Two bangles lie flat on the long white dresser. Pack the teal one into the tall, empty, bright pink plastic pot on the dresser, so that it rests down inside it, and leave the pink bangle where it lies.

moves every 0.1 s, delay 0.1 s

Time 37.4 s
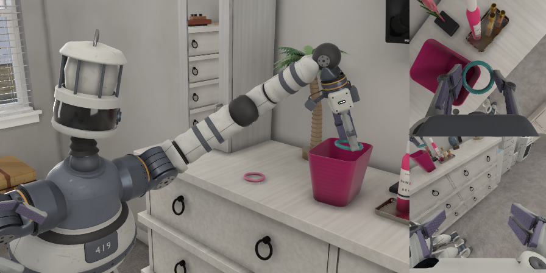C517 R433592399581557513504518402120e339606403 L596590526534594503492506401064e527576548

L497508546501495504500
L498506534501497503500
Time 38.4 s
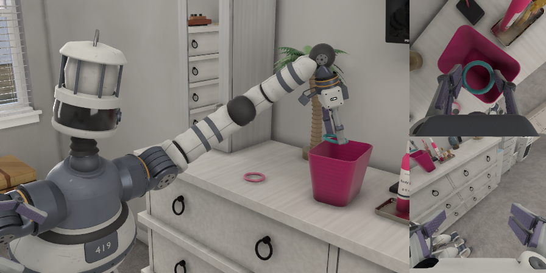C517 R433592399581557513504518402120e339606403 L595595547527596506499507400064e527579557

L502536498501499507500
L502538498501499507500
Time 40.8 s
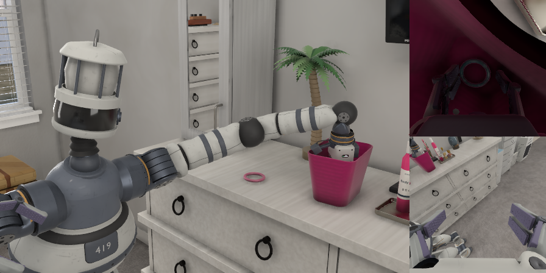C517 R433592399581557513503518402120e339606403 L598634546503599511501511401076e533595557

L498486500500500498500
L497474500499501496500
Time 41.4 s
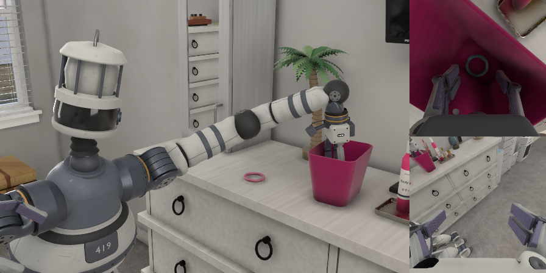C517 R433592399581557513504518402120e339606403 L596617546513599509500509400076e531590559

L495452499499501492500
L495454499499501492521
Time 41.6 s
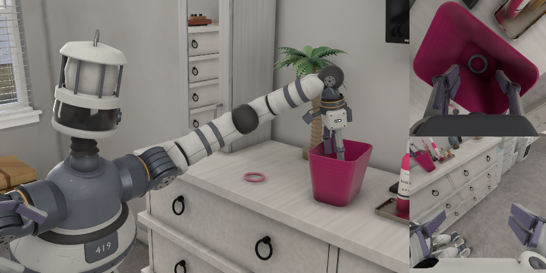C517 R433592399581557513504518402120e339606403 L595606546519598507500507400076e529586559

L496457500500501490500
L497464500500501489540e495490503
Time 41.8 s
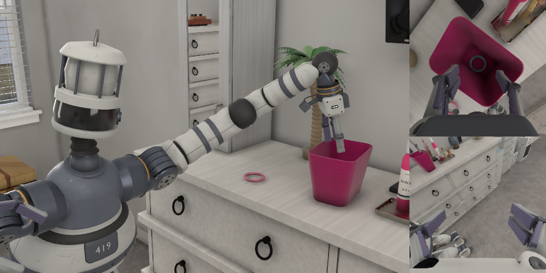C517 R433592399581557513504518402120e339606403 L594597546525597506500507400076e527581558

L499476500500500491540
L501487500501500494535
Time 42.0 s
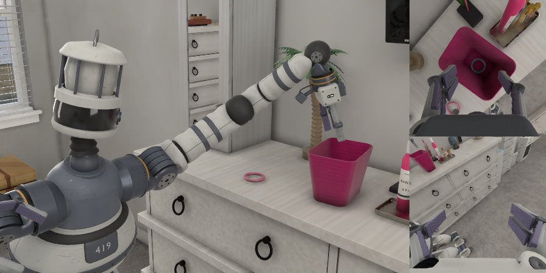C517 R433592399581557513504518402120e339606403 L593590546533594506499507400095e526579559

L501495500501500497500
hold
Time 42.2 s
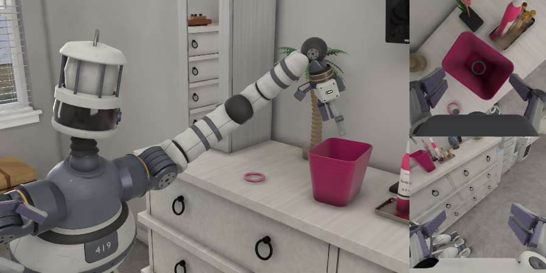C517 R433592399581557513504518402120e339606403 L593588546536593507500507400119e525578559

hold
hold
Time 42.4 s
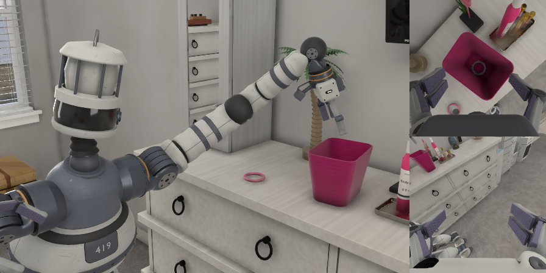C517 R433592399581557513504518402120e339606403 L593587546536593507500507400119e525578560

hold
hold
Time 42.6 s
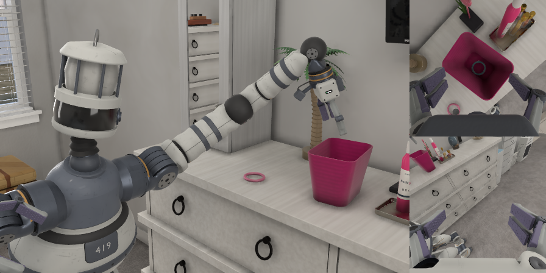C517 R433592399581557513503518402120e339606403 L593587546536593507500507400119e525578560

hold
hold
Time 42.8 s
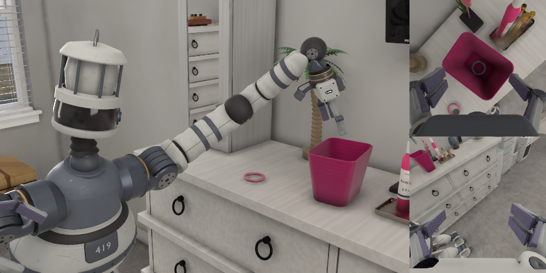C517 R433592399581557513503518402120e339606403 L593588546536593507500507400119e525578560

hold
hold
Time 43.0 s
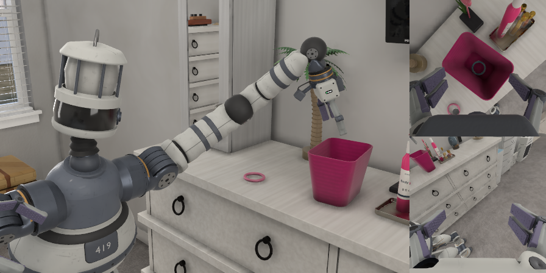C517 R433592399581557513503518402120e339606403 L593588546536593507500507400119e525578560

done
